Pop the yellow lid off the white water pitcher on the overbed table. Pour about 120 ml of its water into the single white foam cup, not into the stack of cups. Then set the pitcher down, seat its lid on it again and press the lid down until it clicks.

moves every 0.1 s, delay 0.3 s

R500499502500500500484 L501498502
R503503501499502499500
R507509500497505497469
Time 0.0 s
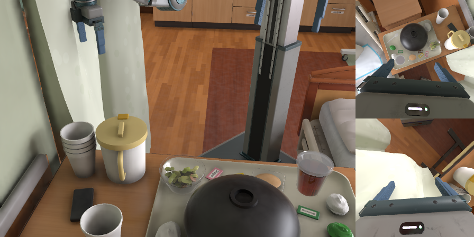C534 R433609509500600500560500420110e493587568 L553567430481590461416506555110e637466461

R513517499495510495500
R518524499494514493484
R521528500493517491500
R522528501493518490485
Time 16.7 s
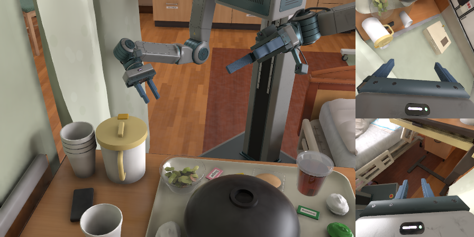C534 R475671531546565439420501440035e520660617 L533589437419516443537439430110e662552454

L501500495516491511500
L498504495516491510500
L492509495517492508500
L486514496518493506500
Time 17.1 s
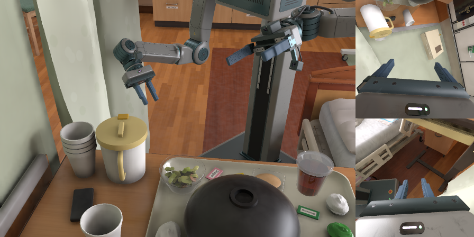C534 R474673532544568441420500440035e520660617 L535588437422516439551459424110e667572458

L478517497519495504500
L473519500520497503500
L468519501521498502500
L464519502521499501500
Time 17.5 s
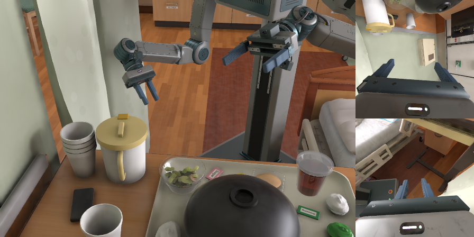C534 R475673532544568441420500440035e520660616 L533591434427522435562481424110e658608465

L460518502521500501500
L458517502520499501500
L458515502520498501500
L458513501520496501500
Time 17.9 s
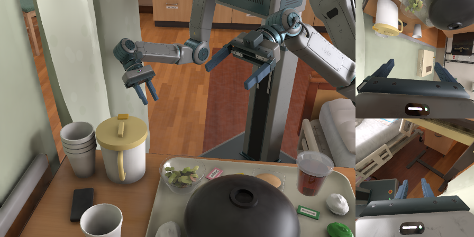C534 R474673532544568441420500440035e520660616 L522598433428536440565502424110e633633473

L459512500520495501500
L460512499520493501500
L462511499519492500500
L464510499519491499500
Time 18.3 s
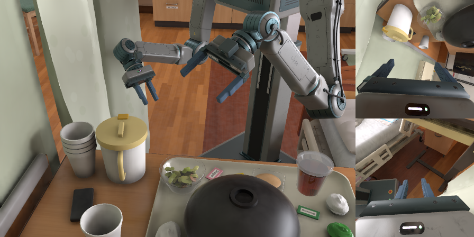C534 R474673532544568441420500440035e520660616 L507604434429549449566521428110e605643480

L465510501518490498500
L466510502518489498500
L467509503517489498500
L468508504516488497500
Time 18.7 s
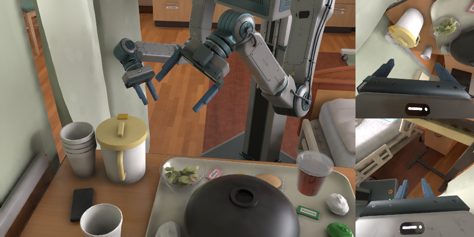C534 R474673532544568441420500440035e520660616 L493609433434561456572537441110e582643486

L469508506515488496500
L469507509515487495500
L470506512515486494500
L471504514514486494500
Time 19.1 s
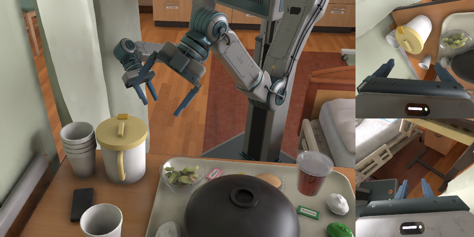C534 R474673532544568441420500440035e520660616 L481613434441571462580545460110e565639490

L474502515511488494500
L479501514509490495500
L487499510
L495499505503497498500
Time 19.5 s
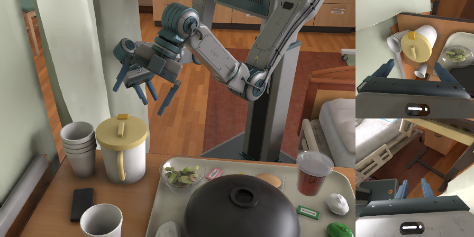C534 R474673532544568441420500440035e520660616 L471616437453582467588544482110e550632495

hold
hold
hold
hold
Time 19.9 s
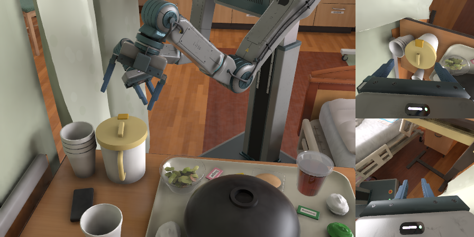C534 R474673532544568441420500440035e520660616 L465616441460586470591540494110e542627499

hold
R501499500 L501499500
L501499499
hold
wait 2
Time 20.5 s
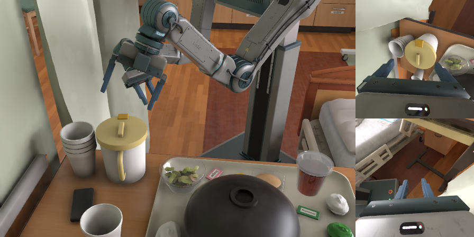C534 R474673532544568441420500440035e520660617 L465616441460587470591540494110e542627498

hold
L500504497502499495460
L498509494505498490460
L496513490507497485460
R500499500 L495515490508497482500
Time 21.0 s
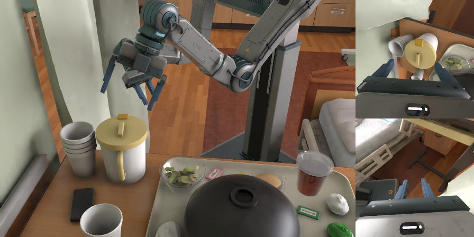C534 R474673532544568441420500440035e520660616 L465616440460587470592540494110e542627498

L496515489508497481460
L497515490509498481467
L498517490508498483500
L498519492506498486500
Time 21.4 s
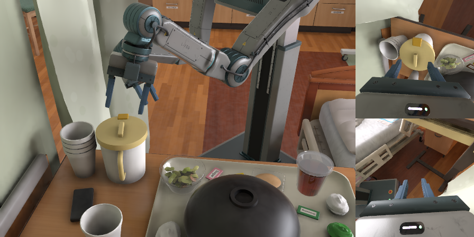C534 R474673532544568441420500440035e520660616 L463622437478595477597523500059e538620495

L499518494504498492500
L500515497502499496500
L501509499
hold
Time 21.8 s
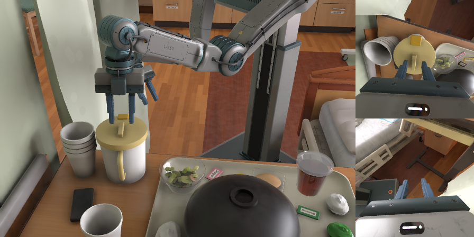C534 R474673532544568441420500440035e520660616 L462628433498599485600502504037e532608490

hold
L501498501500500501463
hold
hold
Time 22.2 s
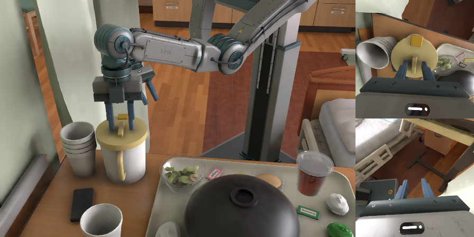C534 R474673532544568441420500440035e520660616 L462632433500599486600500504037e532607490

hold
hold
hold
hold
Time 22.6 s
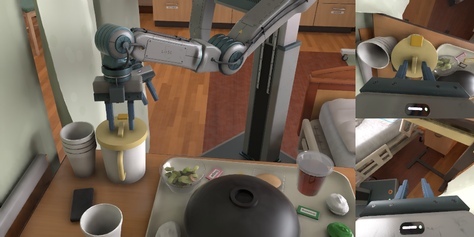C534 R474673532544568441420500440035e520660616 L462632433500599486600501504035e532607490

hold
hold
hold
L501499501499498500500
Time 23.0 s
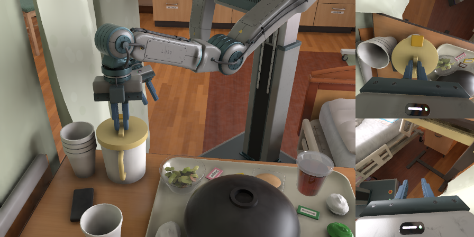C534 R474673532544568441420500440035e520660616 L462632433500599486600501504010e532607490

L501499501499495500500
L501499502500490500500
L501499502500486500500
L501499503500484500500
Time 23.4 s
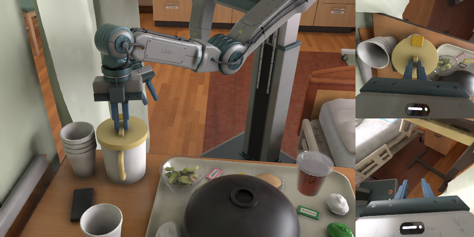C534 R474673532544568441420500440035e520660616 L462632433500599486600501505010e532607490

L500499503499483500500
L501499503499482500500
L501499503499482500500
L501499502499482500500
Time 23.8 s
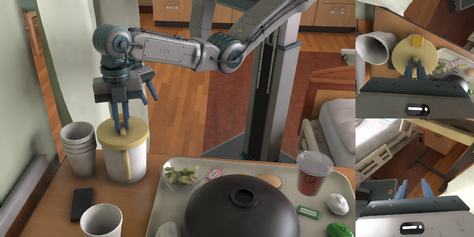C534 R474673532544568441420500440035e520660616 L462632433503599486598500521010e531606490

L501499502499483500500
L501499502499483500500
L501499502499483500500
L500499501499482500500
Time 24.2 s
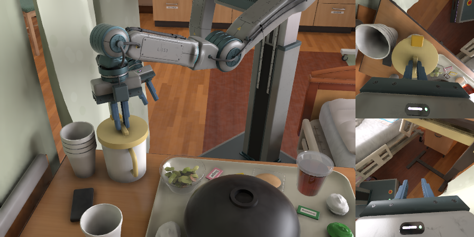C534 R474673532544568441420500440035e520660616 L462632434506599487591500542010e530605490

L500499501500482500500
L500499500500483500500
L501499500499484500500
L501499500499486500500
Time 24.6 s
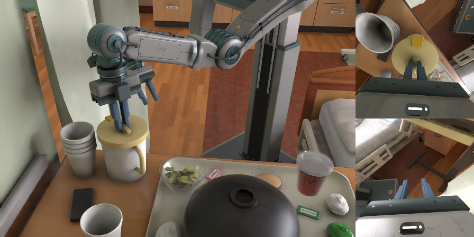C534 R474673532544568441420500440035e520660616 L462632434508599489580500560010e529603490

L501499501499489500500
hold
hold
hold
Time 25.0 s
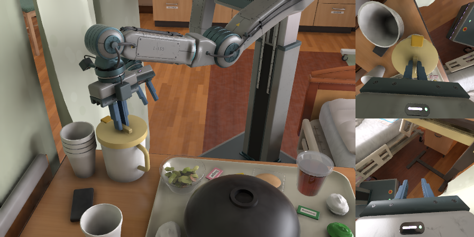C534 R474673532544568441420500440035e520660616 L462632434510599490567500574010e529601489

L501499500
hold
L501499500500500500524
hold
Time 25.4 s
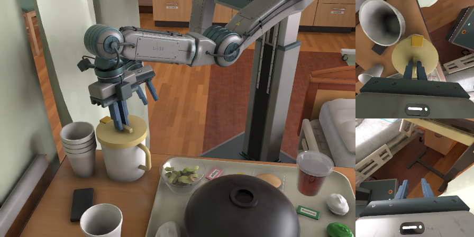C534 R474673532544568441420500440035e520660616 L462632434510599491565500576010e528600489

hold
hold
hold
hold
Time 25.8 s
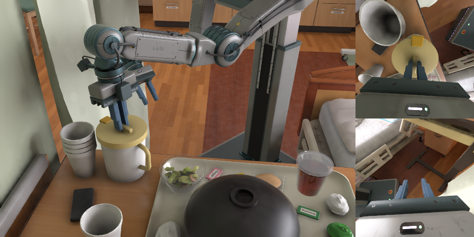C534 R474673532544568441420500440035e520660616 L462632434510599491565500576016e528600489

L502497501
L504494498502499504500
L508492495505499508500
L512492491509499512500
L516494488512500514500
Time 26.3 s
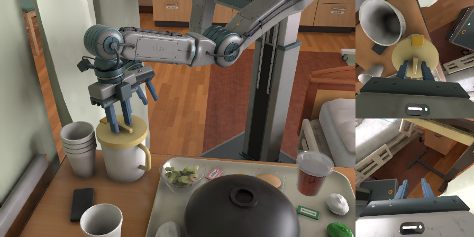C534 R474673532544568441420500440035e520660616 L462632434511599491565500576034e528600489

L517495487513500516500
L518495487513500516500
L517495488513500517500
L517496488514500517500
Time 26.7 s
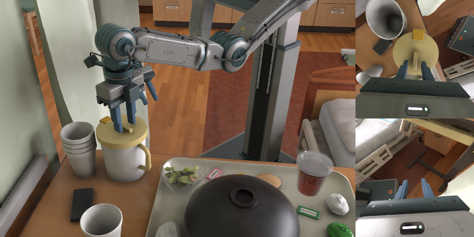C534 R474673532544568441420500440035e520660616 L465630432499600500564501577034e534603484

L517497488514500517500
L518500487514500516500
L518501487513500516500
L517502488513500516500
